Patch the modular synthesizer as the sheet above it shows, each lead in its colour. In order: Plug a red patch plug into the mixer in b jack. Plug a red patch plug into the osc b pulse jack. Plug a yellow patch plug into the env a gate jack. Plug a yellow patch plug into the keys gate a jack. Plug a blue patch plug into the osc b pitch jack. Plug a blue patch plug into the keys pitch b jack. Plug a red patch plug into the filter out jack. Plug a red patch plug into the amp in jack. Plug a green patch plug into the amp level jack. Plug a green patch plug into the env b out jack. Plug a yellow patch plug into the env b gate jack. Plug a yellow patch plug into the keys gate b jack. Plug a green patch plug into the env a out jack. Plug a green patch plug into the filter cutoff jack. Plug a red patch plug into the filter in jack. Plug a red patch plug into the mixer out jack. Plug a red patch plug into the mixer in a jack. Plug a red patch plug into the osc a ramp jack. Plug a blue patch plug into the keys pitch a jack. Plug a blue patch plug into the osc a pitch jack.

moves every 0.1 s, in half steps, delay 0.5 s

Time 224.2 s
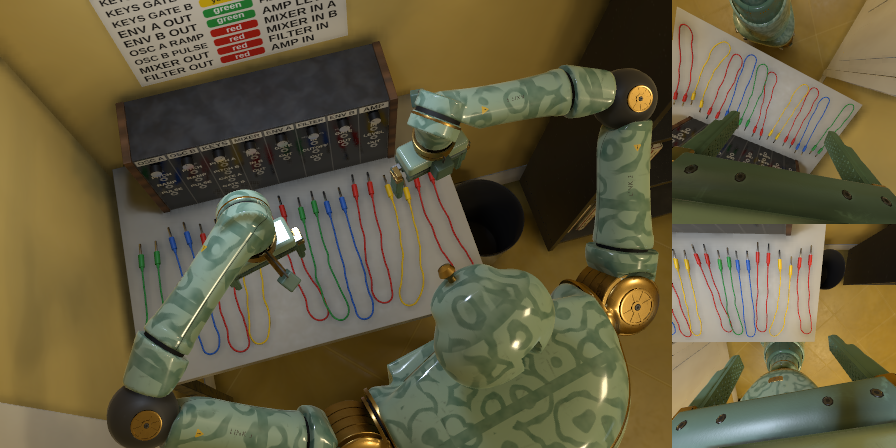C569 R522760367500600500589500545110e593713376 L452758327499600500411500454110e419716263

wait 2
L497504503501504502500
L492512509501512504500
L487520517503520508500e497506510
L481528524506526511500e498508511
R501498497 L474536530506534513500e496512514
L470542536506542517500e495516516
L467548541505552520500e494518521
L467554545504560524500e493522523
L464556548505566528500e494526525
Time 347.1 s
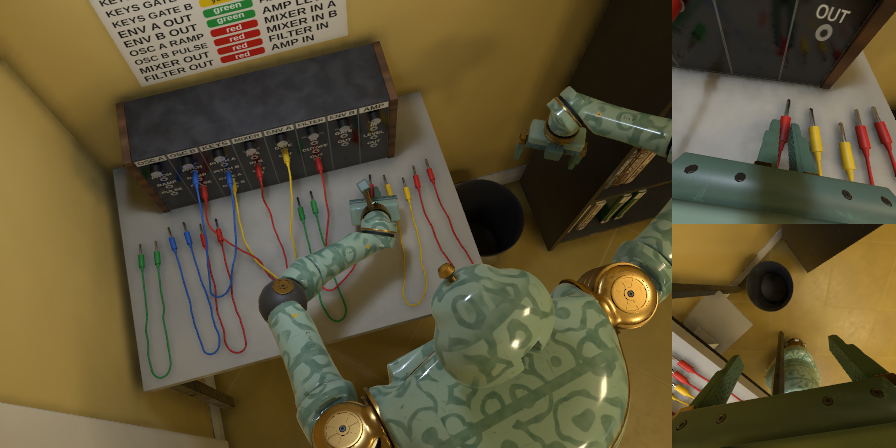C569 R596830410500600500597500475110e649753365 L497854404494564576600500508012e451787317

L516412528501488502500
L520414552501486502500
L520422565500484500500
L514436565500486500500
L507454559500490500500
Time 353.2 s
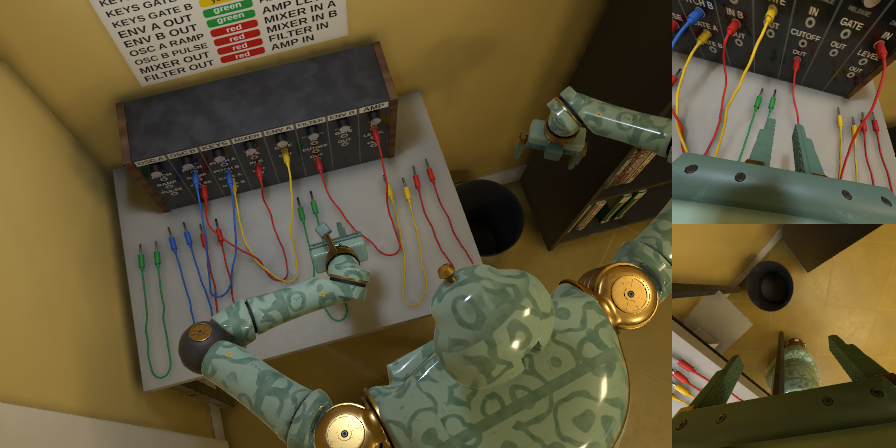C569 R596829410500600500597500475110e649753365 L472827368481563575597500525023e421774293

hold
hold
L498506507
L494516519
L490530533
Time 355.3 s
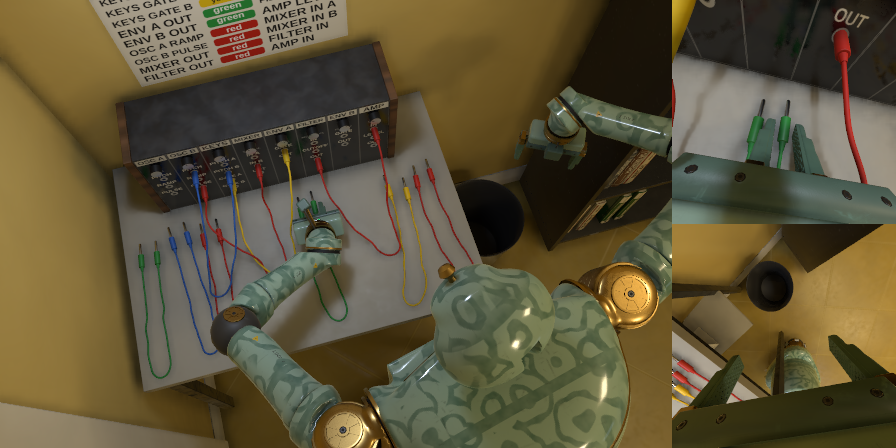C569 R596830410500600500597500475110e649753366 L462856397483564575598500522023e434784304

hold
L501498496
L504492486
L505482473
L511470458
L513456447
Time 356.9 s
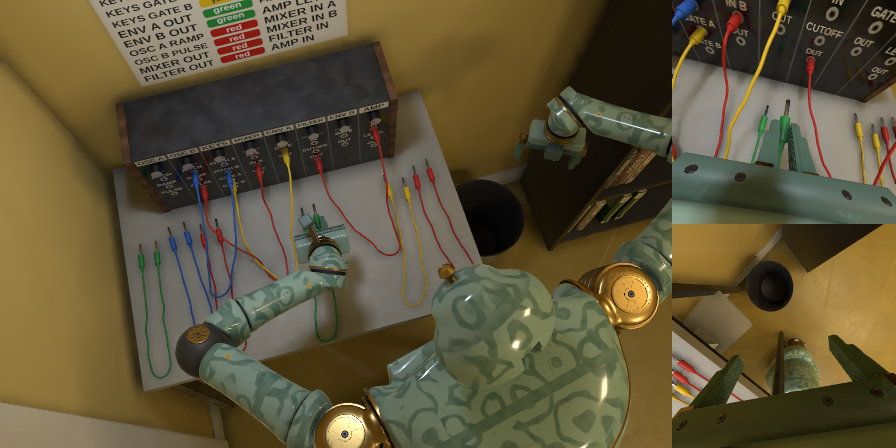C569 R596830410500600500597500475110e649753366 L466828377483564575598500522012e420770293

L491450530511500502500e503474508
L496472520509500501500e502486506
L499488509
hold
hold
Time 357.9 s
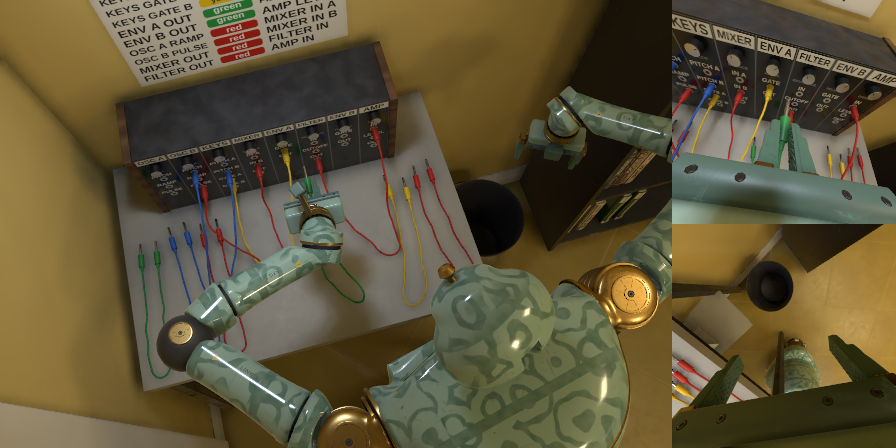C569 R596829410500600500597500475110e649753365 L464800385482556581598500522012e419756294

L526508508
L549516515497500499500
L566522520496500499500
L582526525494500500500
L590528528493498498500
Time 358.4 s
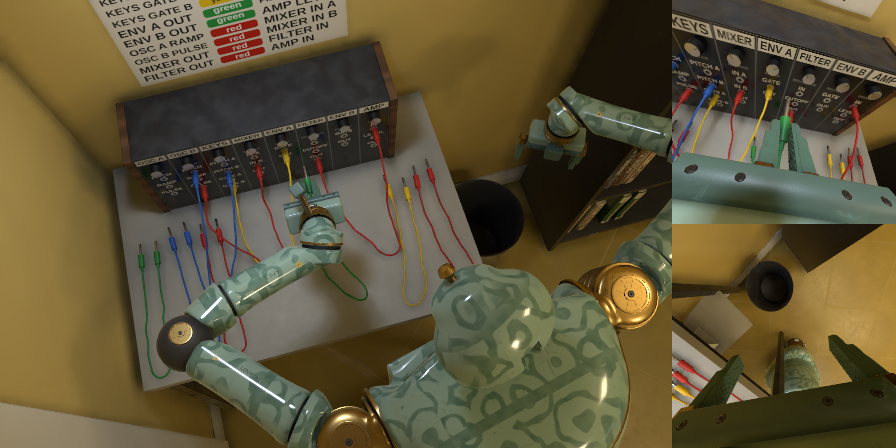C569 R596829410500600500597500475110e649753365 L465800385482556581598500522012e419756294

L594530529495498498500
L594530527495500498500
L594530527495500498500
L592530528496500499500
L583534527496500499500
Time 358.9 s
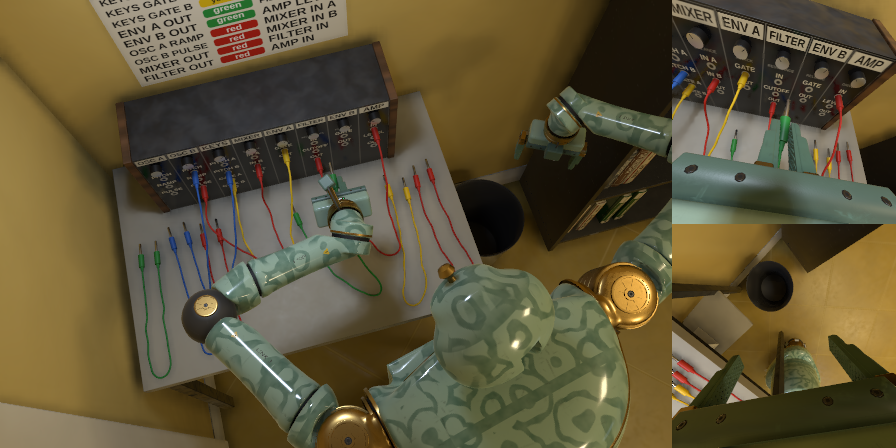C569 R596830410500600500597500475110e649753366 L482806391482559578597500523012e431760309

L569540527496502499500
L541546528497502499500
L516548528
L491540530499500498500
L473528532
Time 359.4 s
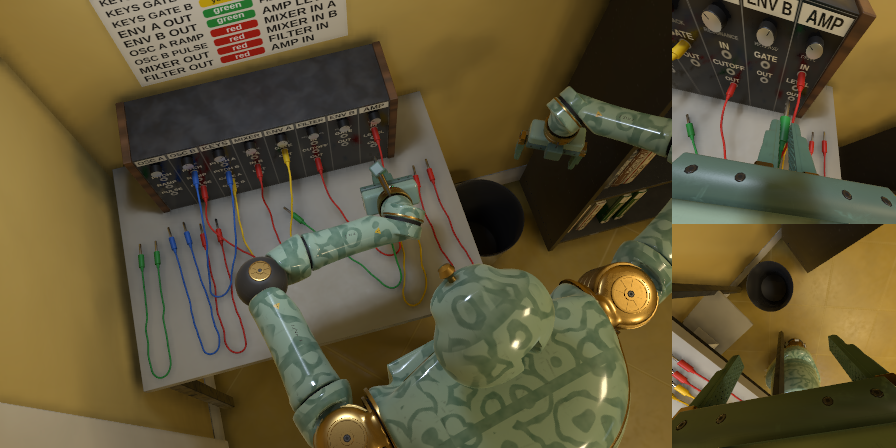C569 R596830410500600500597500475110e649753366 L506814398482563575597500523012e452767324

L466518531
L465508529
L472502522
L480500515
L489498506
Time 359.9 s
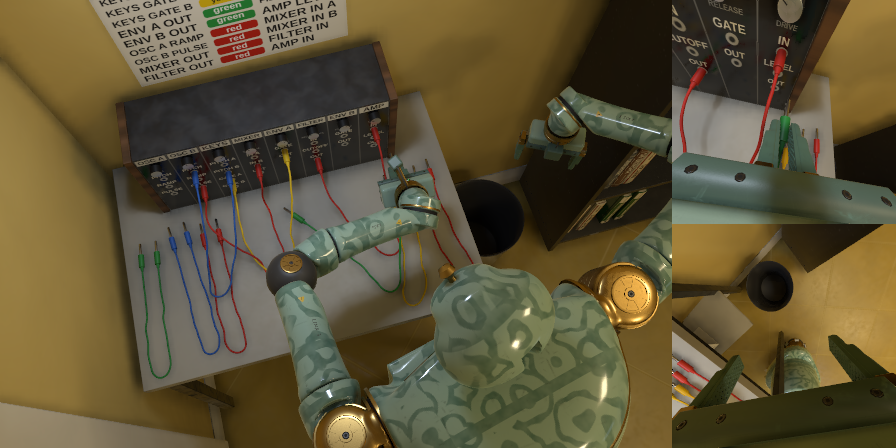C569 R596830410500600500597500475110e649753365 L510825406483564574597500523012e460772326

L496498501
hold
hold
L498500505
L497500510
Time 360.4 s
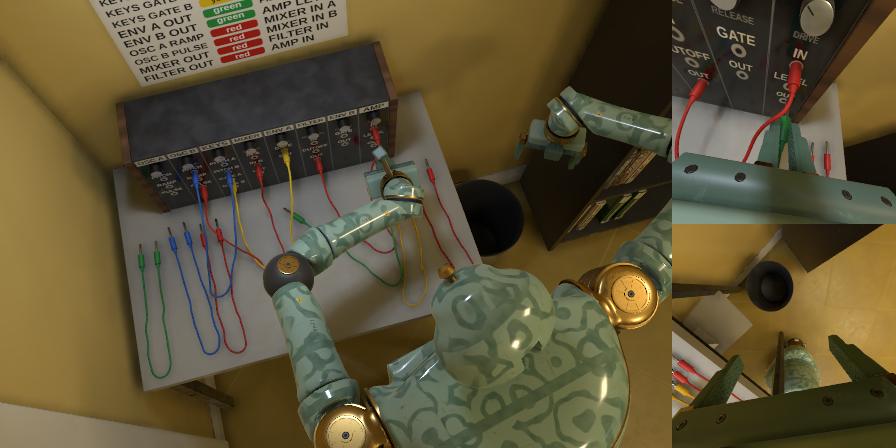C569 R596830410500600500597500475110e649753365 L504826411483564574597500523012e458772325

L494500515503500501500
L494498519
L493498523
L495498527
L494500532
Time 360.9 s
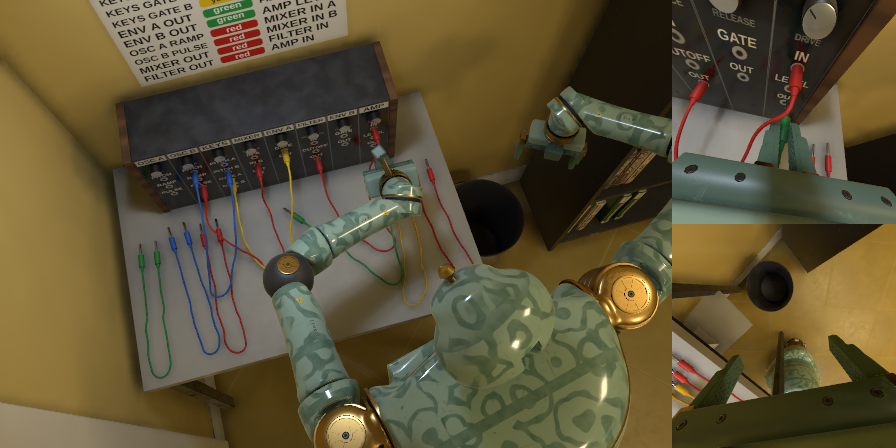C569 R596830410500600500597500475110e649753365 L503826412483564574597500523012e459772326

L491500535
L491498537
L488498540
L489500542
L489500536
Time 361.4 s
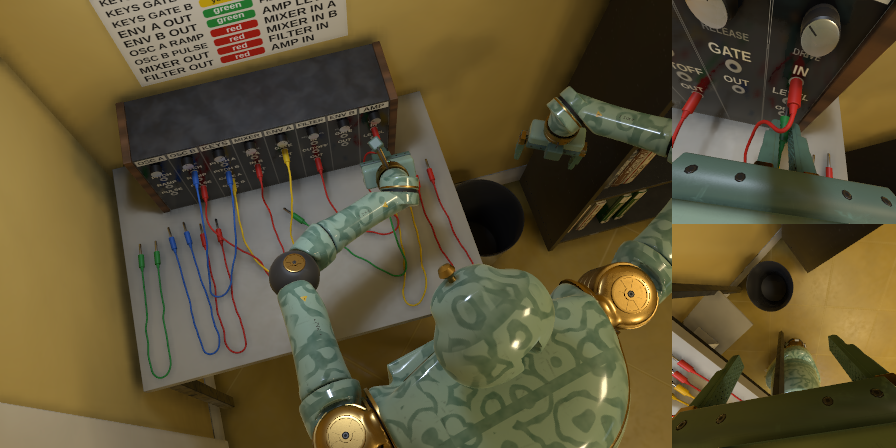C569 R596829410500600500597500475110e649753366 L501826419482564575597500523009e462772327

L491500529
hold
hold
L495500516
L497500503
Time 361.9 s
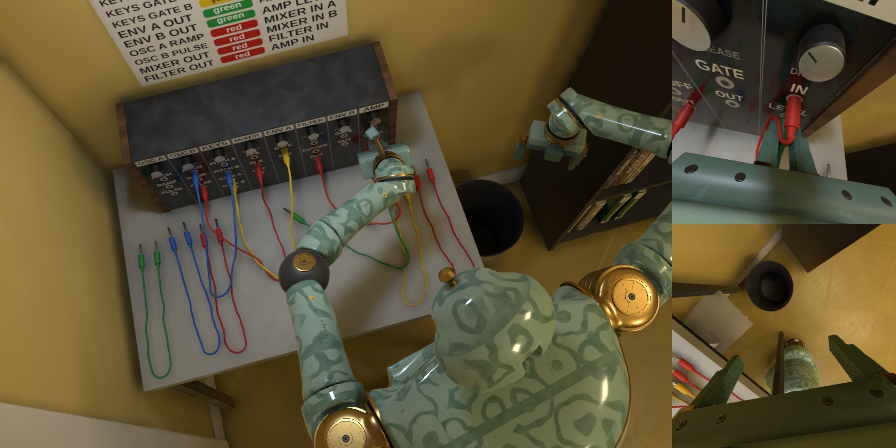C569 R596829409500600500597500475110e649753365 L500826424483564575597499523012e466772328

L499500492
L501500489503500501500
L503500490e498494501
hold
hold
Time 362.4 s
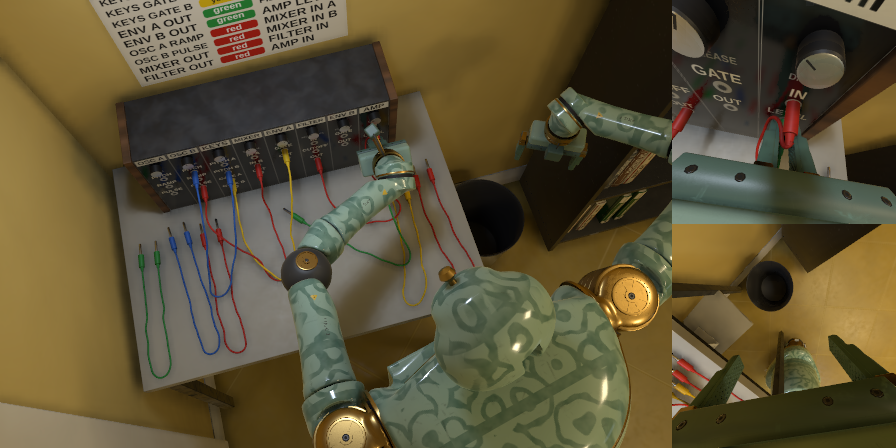C569 R596829410500600500597500475110e649753365 L500826424483564575597500523012e466772328

L501500491498500501510
L501500491498500501506
hold
hold
hold
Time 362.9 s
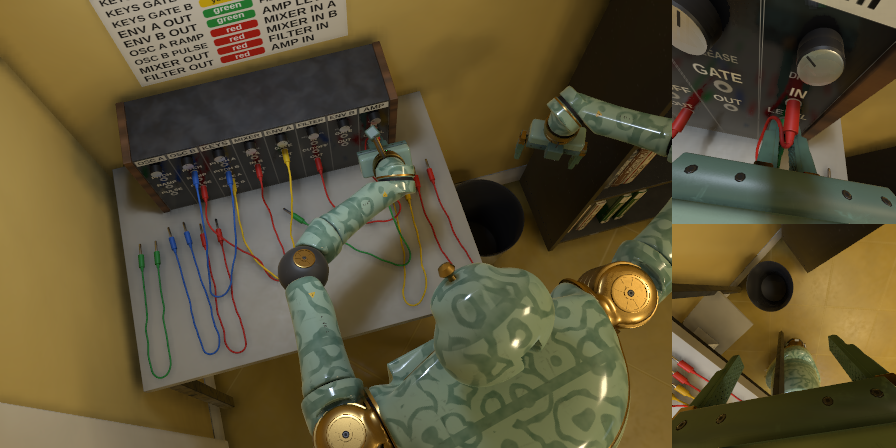C569 R596830411500600500597500475110e649753366 L500826424482562576597500523012e465771328

L502496495497500499500
L504494492497500499481
hold
hold
hold
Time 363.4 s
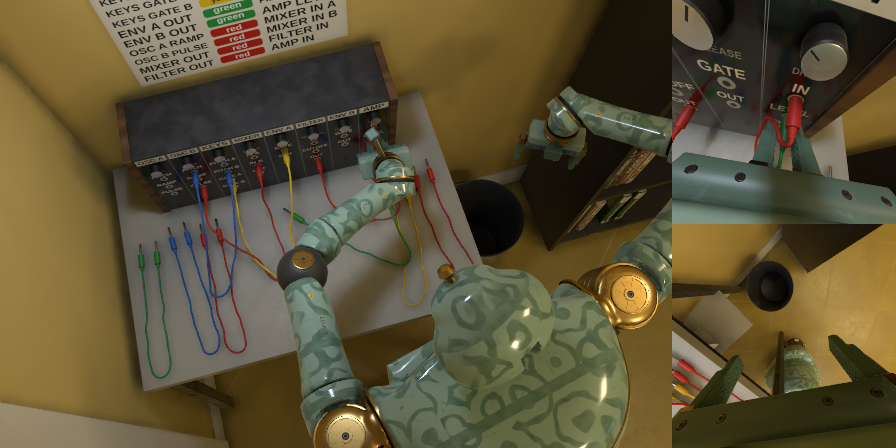C569 R596830410500600500597500475110e649753365 L500826423482563576597500523018e465771328

hold
L501498502
L499498509
L498498518
L495498523
L494498521
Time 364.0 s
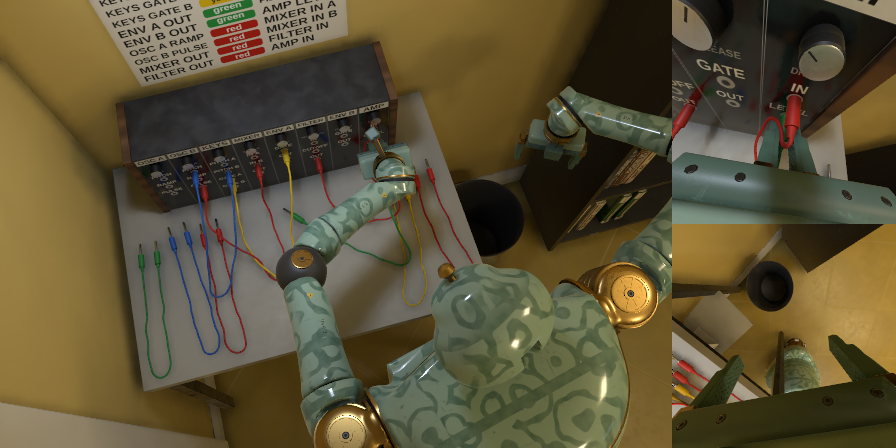C569 R596830410500600500597500475110e649753365 L500826423483564575597499523012e464771328

hold
hold
L495498516
L498498505
L500496494
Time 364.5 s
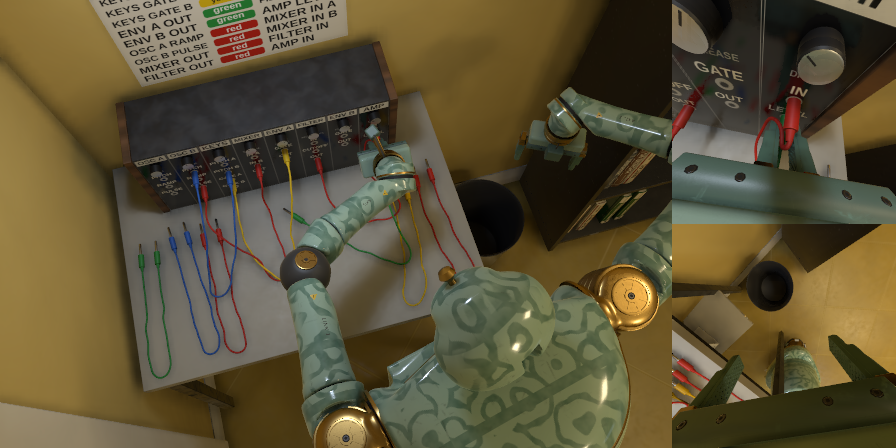C569 R596829409500600500597500475110e649753365 L500826423482565574597500523012e466771328

L502496493
L504496492
hold
hold
L502496493500500500511
hold
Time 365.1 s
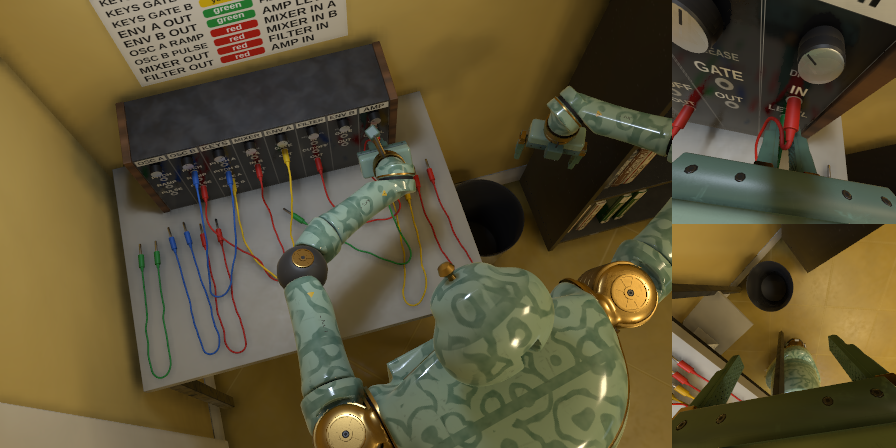C569 R596830411500600500597500475110e649753366 L500826423483564575597500523012e465771328

L502496493
hold
L500500500
L502492493
L503482484
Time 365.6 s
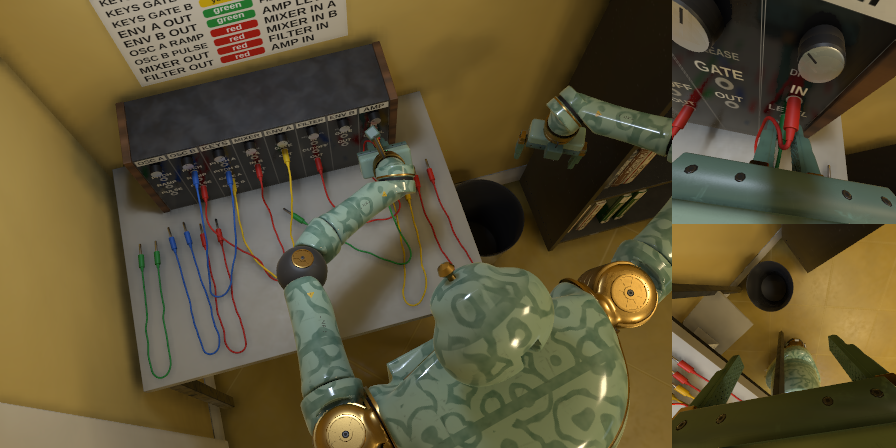C569 R596829410500600500597500475110e649753365 L501826423483564575597500523023e464771328

L507470470
L510460454
L518452435
L519448420
L513458415500496500500
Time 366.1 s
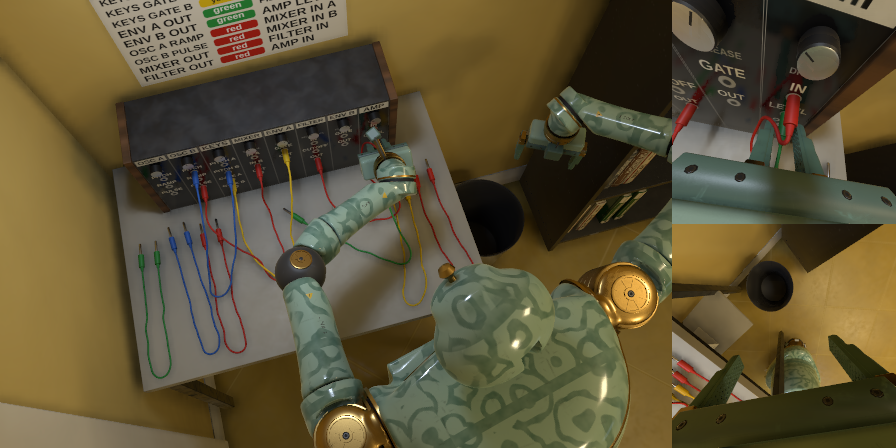C569 R596830410500600500597500475110e649753365 L501824421483564575597500523023e463770327

L503470416500490500500
L488490428500482500500e483490493
L475506439498474501500
L463522447498466501500
L454530452498462501500
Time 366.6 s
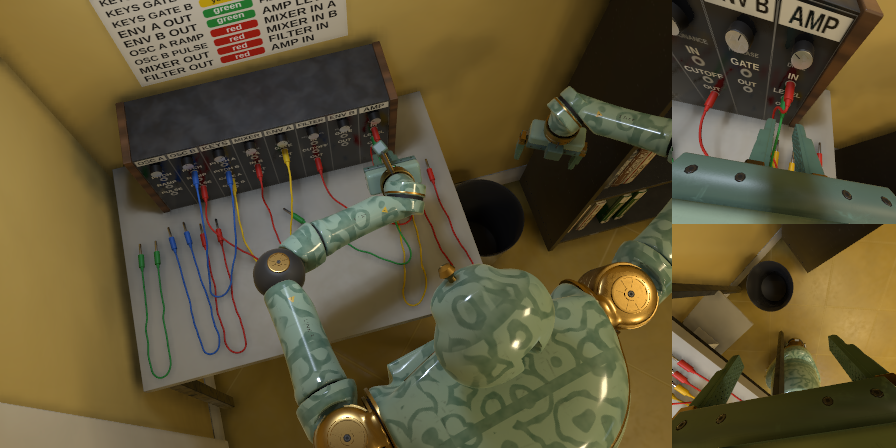C569 R596830410500600500597500475110e649753365 L504813404482564575597499524023e453765325

L450534454498460501500
L450534452498460501500
L452536451498462501500
L452536453498462501500
L451534455498460501500
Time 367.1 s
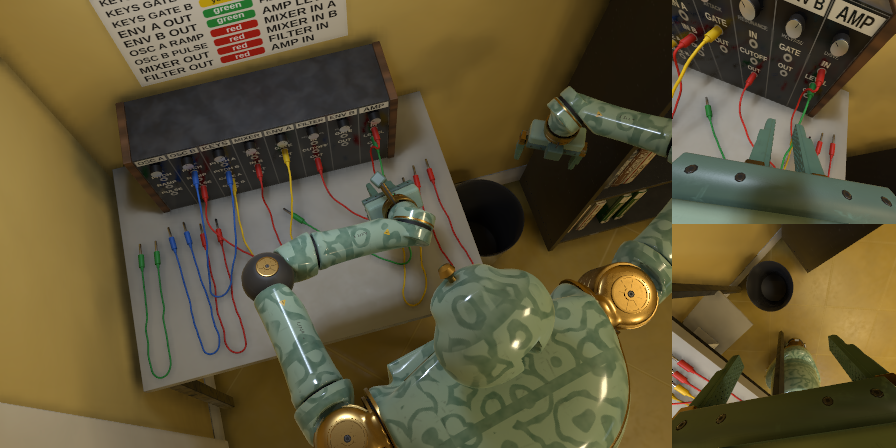C569 R596830410500600500597500475110e649753365 L497815389465564569589499546023e450766323

L453534457498462501500
L457534466498470501500
L461532479500478500500
L470524493500486500500
L481516500
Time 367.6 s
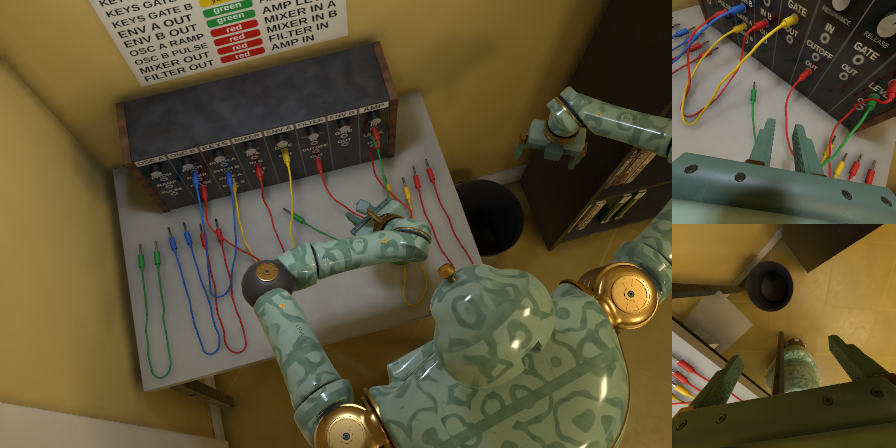C569 R596830410500600500597500475110e649753365 L484824377444564553568499573023e449771321

L492508501
hold
hold
hold
L493506504
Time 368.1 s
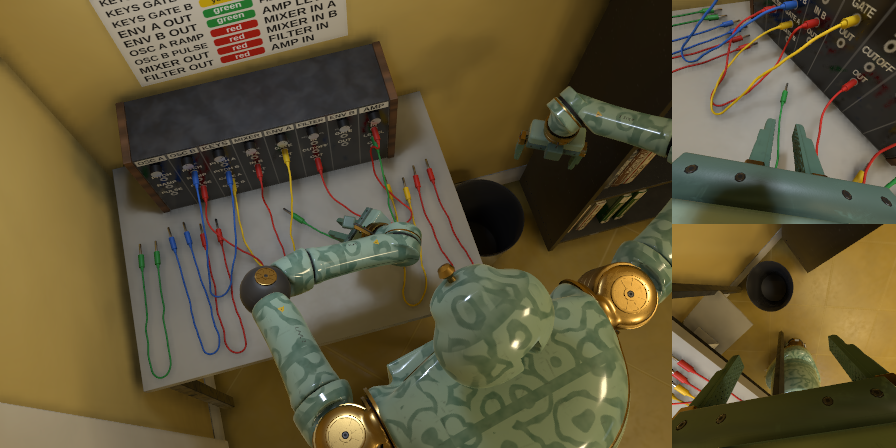C569 R596830410500600500597500475110e649753365 L476831373436564542555500584023e448774320

L482516510
L470530519500504500500
L460540524
L452548531500506500500
L447552535500506500500
L447550535
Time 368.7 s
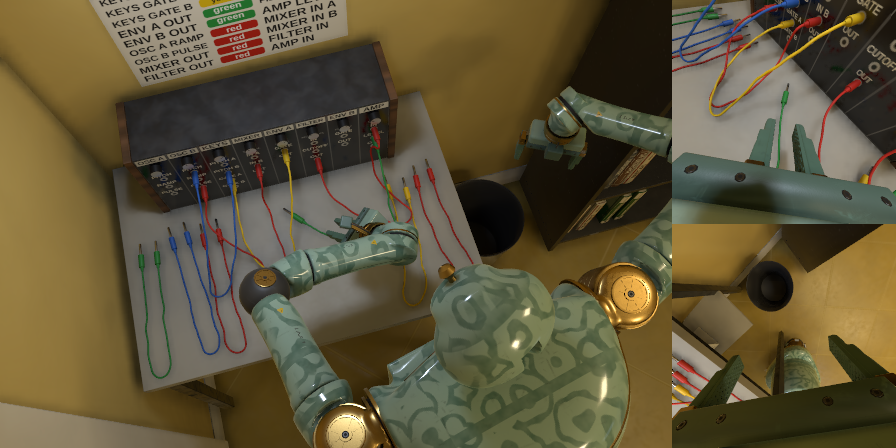C569 R596830410500600500597500475110e649753365 L474833374436564542555500584023e447775319

L448544535502504499500
L452540531
L457536529
L469530521
L480526515
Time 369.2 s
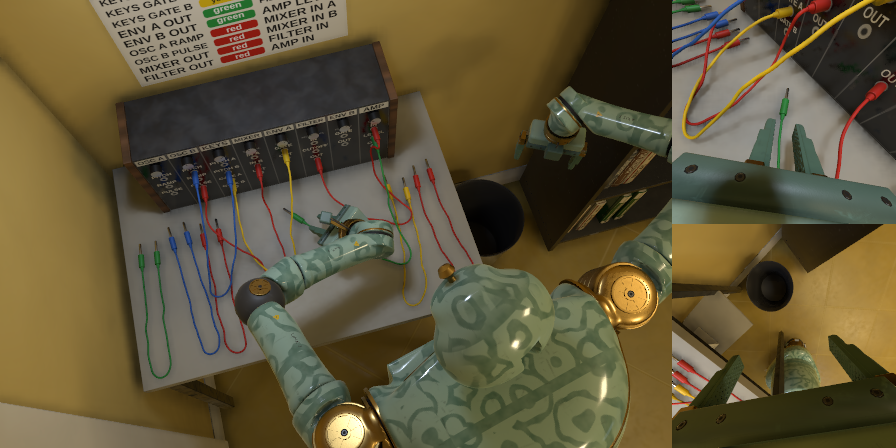C569 R596830410500600500597500475110e649753365 L461845382437564544558500582023e445780316

L488520508
L495514504
L498506501
hold
hold
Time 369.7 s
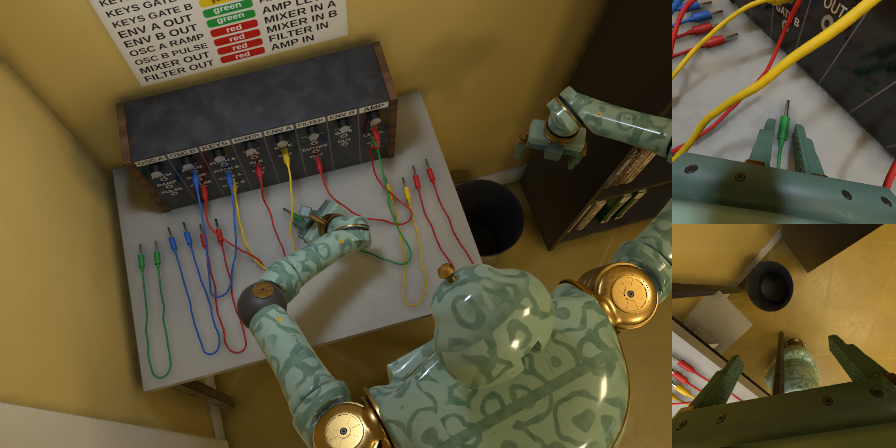C569 R596830410500600500597500475110e649753365 L452854389438564545559500581023e446783315

L500504500499500498476
hold
hold
hold
hold
L506496498
